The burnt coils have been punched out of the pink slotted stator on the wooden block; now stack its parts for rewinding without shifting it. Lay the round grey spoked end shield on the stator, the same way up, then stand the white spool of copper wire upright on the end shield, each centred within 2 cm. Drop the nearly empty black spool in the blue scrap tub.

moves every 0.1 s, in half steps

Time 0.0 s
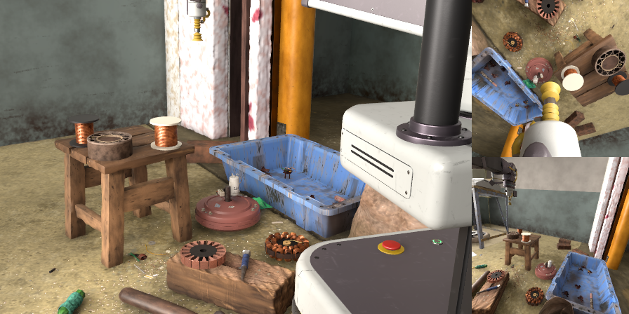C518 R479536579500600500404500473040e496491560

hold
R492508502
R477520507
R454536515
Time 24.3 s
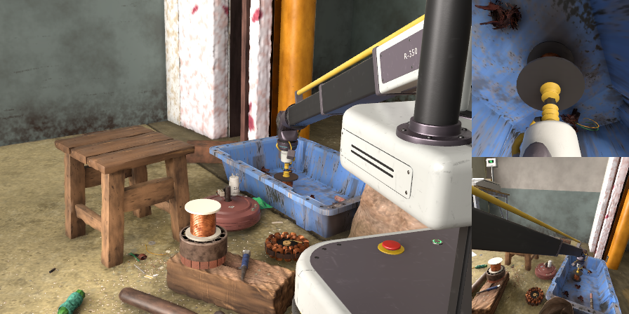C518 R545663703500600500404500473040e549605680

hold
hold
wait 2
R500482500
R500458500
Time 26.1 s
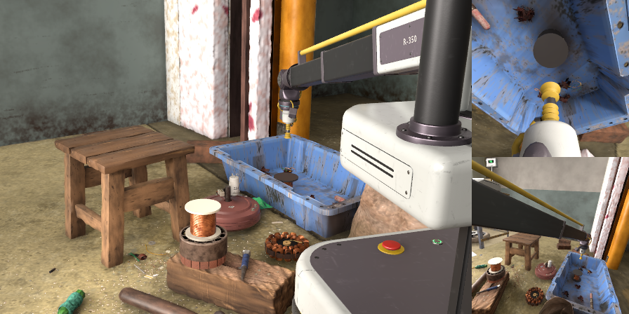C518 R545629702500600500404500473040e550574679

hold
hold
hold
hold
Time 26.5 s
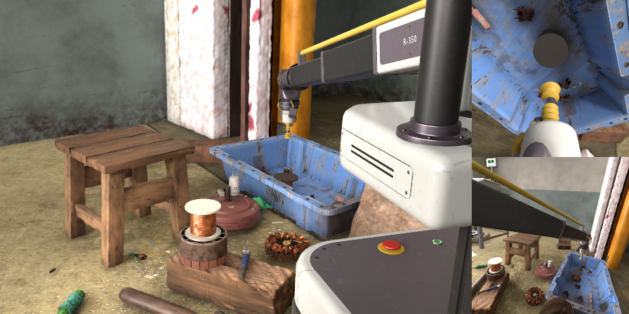C518 R545629702500600500404500473040e550574679

done
